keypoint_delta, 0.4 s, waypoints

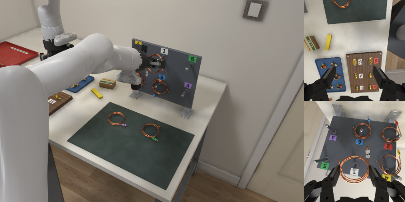R 26 426 759, 51 47 72, -85 18 49, 67. L -337 500 805, 0 100 0, -53 -1 -85, 85. Camera 687, 3 62 78, 100 -5 0

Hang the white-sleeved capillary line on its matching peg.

R513508528496501502504499498 L500500500
